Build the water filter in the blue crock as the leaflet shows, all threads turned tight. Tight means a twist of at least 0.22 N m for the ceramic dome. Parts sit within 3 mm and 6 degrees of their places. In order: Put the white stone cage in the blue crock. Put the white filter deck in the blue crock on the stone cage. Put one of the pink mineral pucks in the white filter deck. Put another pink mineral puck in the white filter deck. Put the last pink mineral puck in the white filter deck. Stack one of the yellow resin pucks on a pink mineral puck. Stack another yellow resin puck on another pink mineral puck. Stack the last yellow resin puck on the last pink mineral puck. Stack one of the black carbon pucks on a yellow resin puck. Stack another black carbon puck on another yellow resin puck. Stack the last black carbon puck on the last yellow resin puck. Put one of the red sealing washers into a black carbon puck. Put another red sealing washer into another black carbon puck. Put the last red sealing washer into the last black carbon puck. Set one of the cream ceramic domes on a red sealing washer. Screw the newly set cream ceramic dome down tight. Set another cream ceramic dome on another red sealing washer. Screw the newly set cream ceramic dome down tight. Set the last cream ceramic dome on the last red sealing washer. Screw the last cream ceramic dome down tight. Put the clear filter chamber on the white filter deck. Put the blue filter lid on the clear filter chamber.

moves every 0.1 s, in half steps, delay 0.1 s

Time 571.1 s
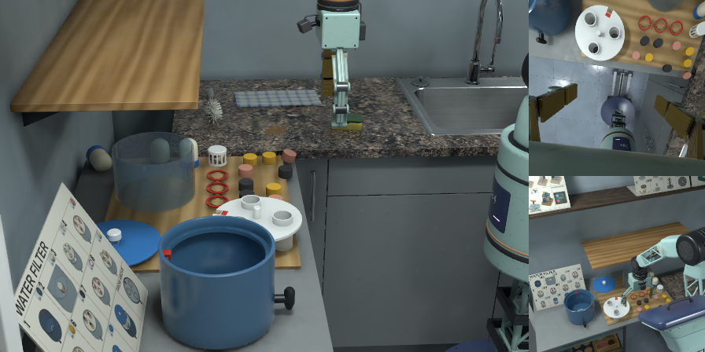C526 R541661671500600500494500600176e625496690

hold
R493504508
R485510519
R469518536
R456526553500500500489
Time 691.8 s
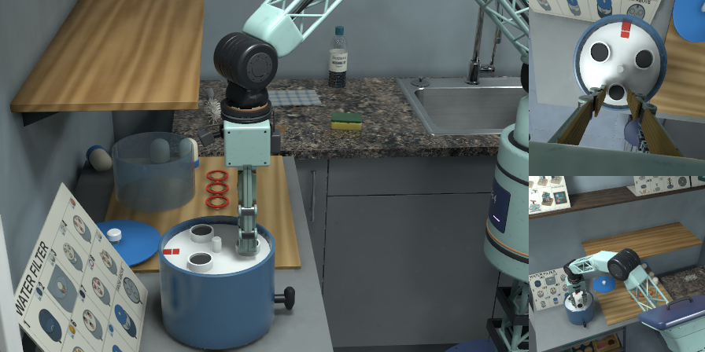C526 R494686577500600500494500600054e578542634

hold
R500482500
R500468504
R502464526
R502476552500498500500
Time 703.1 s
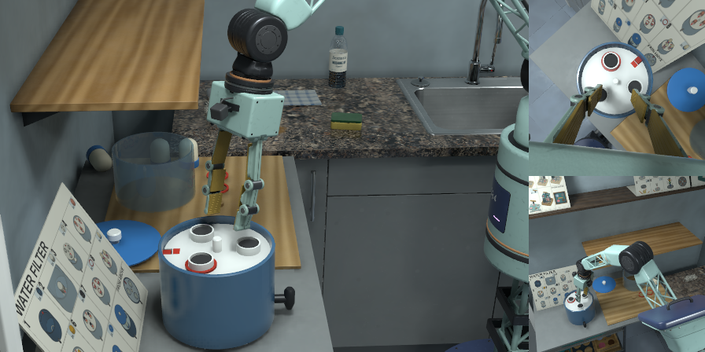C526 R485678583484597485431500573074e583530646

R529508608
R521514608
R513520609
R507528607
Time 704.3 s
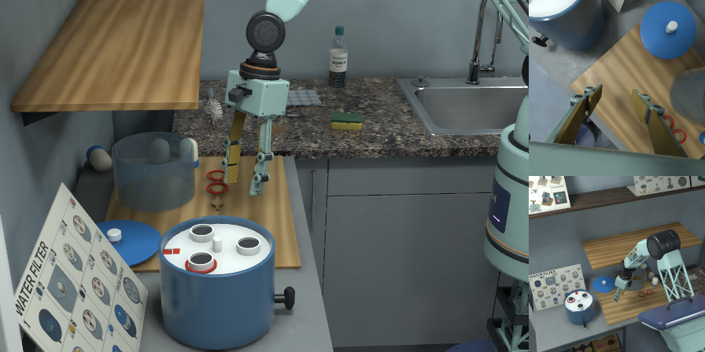C526 R490696652486598485431501572074e578524681

R477544601
R475540601
R471534602
R467524602
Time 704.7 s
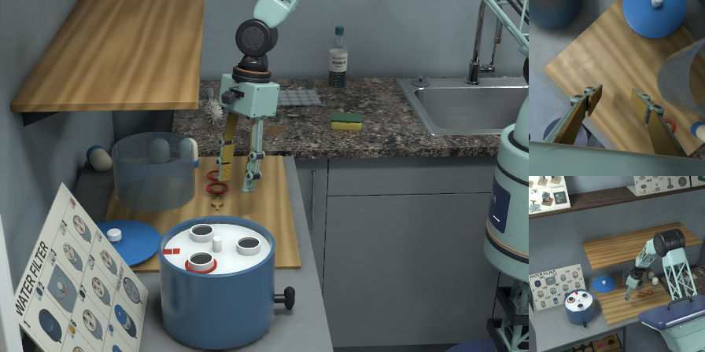C526 R485706674486598485431501572074e569529693

R463518602
R463512596
R464510588
R467510572
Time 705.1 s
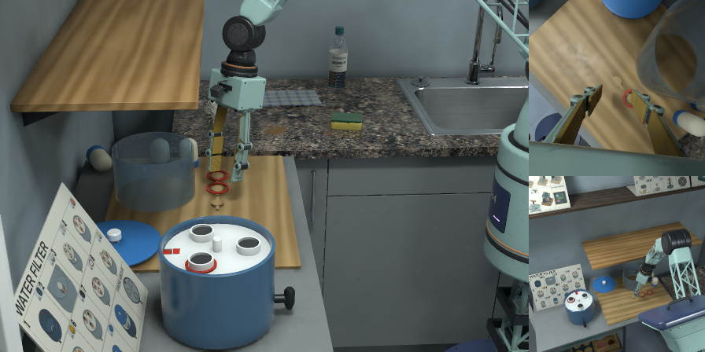C526 R476710699486598485431502572074e563535707

R474512554
R484518529
R493518512
R498512502
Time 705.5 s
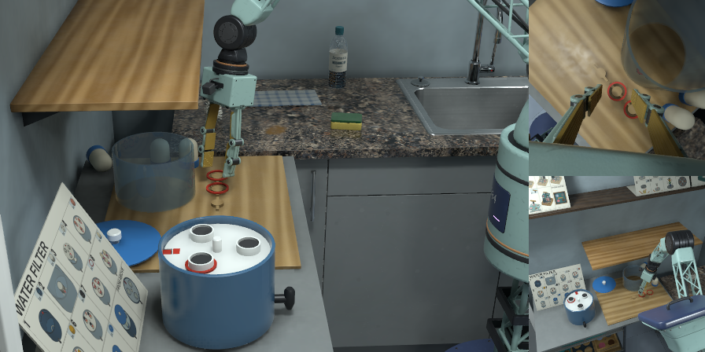C526 R472713709486598485431501572074e559540714

hold
hold
R504510500
R506522500
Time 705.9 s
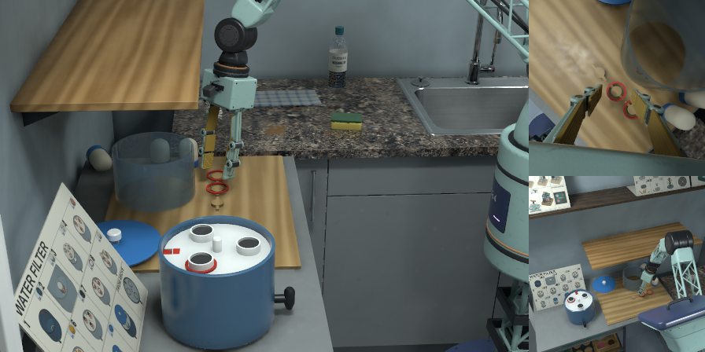C526 R472714709485598486431500573074e558540714

R500530500
R496530500
R496532500
R500530500
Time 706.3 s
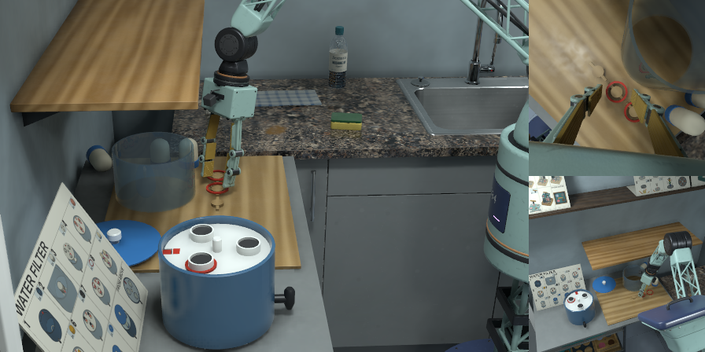C526 R472720709486598486431500573074e556544714

R500524500500500502500
R500514500
R500506500
hold
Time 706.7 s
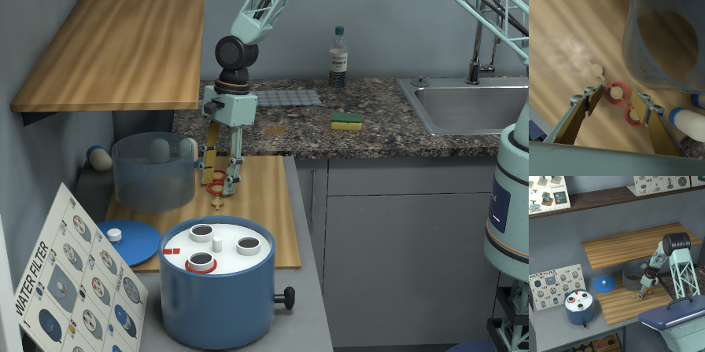C526 R472725709485598486431500573074e553547715

hold
R500500500500500500470
hold
hold
hold
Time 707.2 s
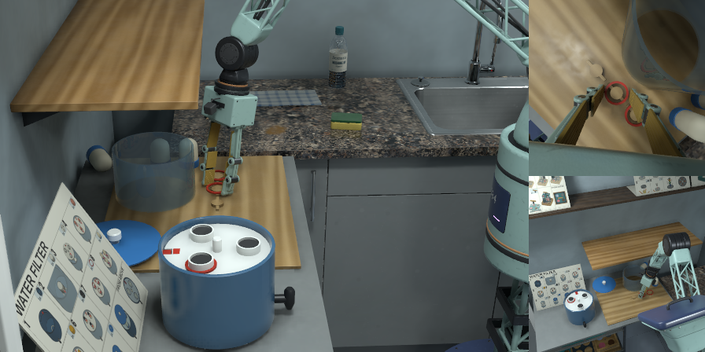C526 R471726709485598486431500573059e553547715

hold
hold
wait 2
R500482500
R502462496
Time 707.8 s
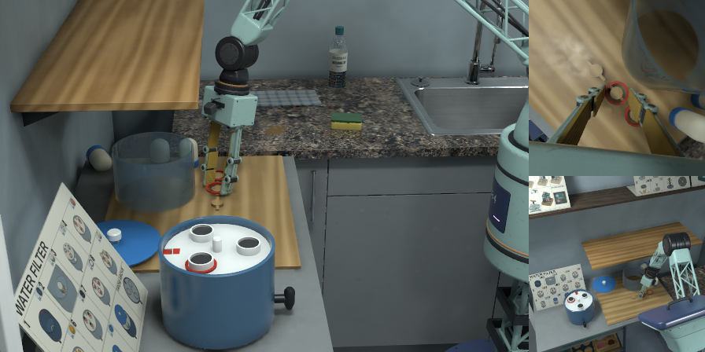C526 R471726709485598486431500573058e553547715

R514444477500502500500
R525438452500504498500
R539438423502512496500
R547444403502520496500
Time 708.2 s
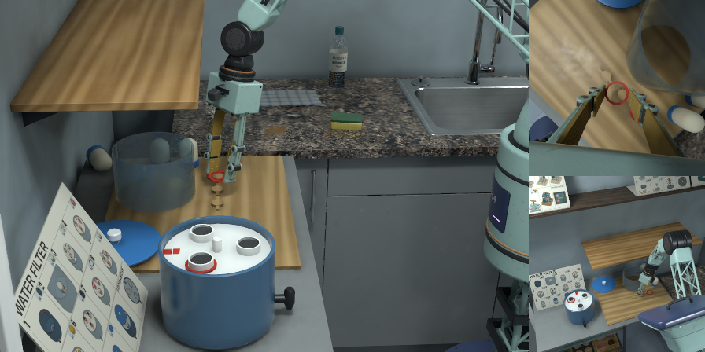C526 R475713702484598486434499575058e560539711

R543456397502528496500
R539462402500532494500
R530466410500534494500
R524466415500536494500
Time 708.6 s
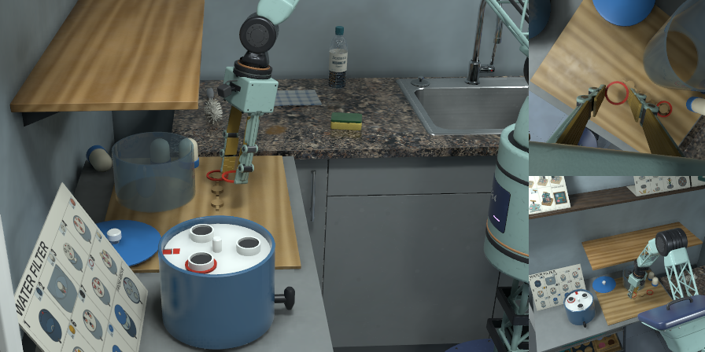C526 R485703680483598492452499588058e571528695

R522464417500538494500
R520464415498540494500
R516462413498540494500
R513462405498542494500
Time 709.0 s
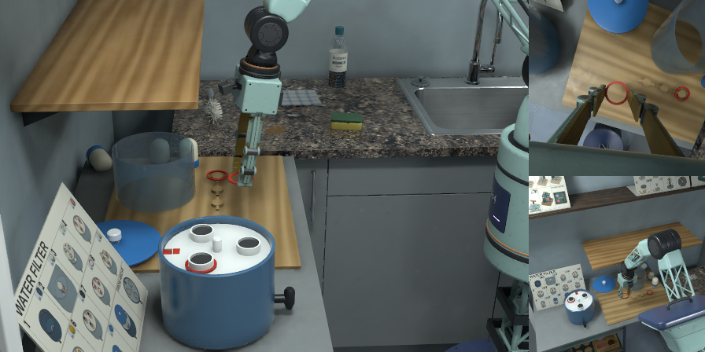C526 R489696664484599497477499597058e578523682

R513462397498546494500
R514462389498550494500
R514464381498552494500
R511468374496554494500
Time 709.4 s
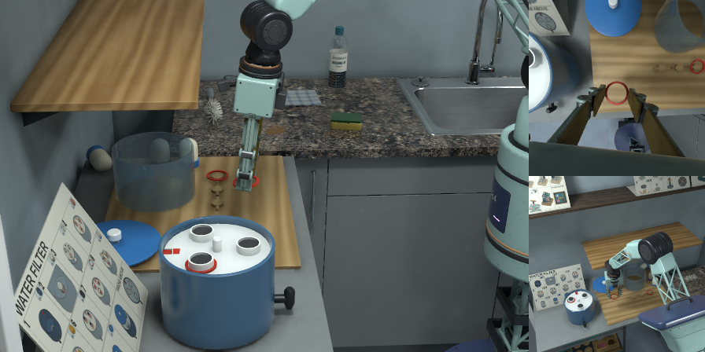C526 R492686639488599503517499598058e583522669

R509472372496554494500
R499474372494552494500
R487476373494550496500
R466480383494542496500
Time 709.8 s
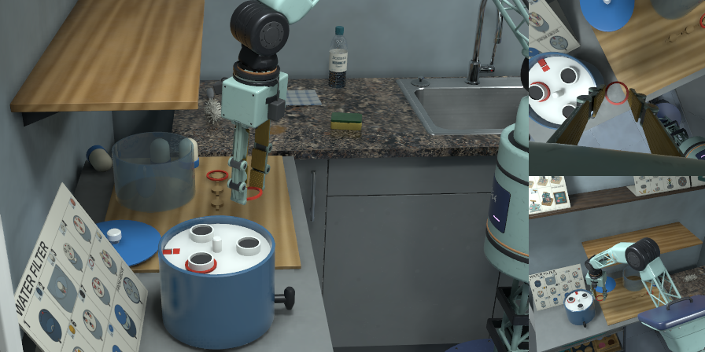C526 R493679611494600506555498583058e584526654

R441482400494530498500
R421494426494520500500
R415506452494510502500
R426524475494504504500
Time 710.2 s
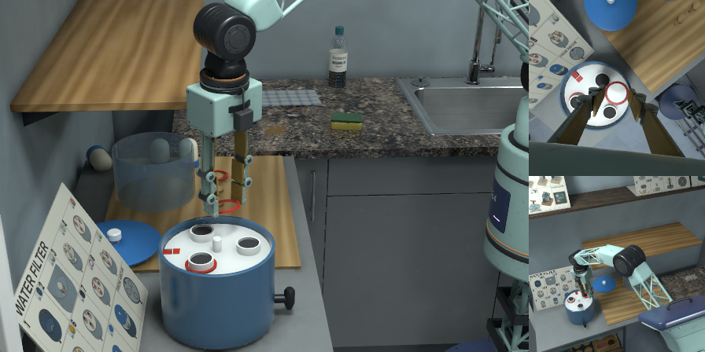C526 R483676592498600506571497570058e575540641

R449538488
R472540496
R488532501
R496518504
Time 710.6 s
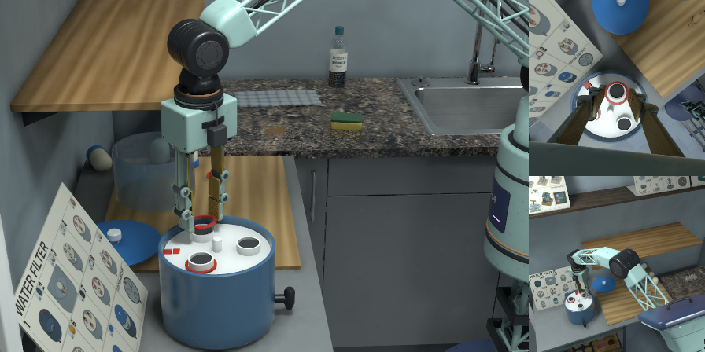C526 R471682588498600504573498569058e567550638

hold
R500500500
hold
hold
R500502500
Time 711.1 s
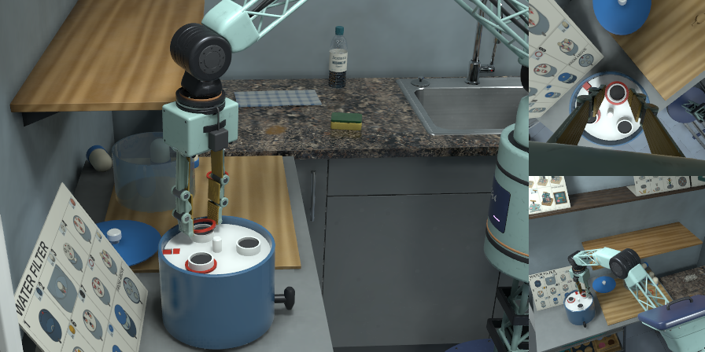C526 R471685589497600504572500569058e567550639

R500504502
R500508502
R500508500
R502506498
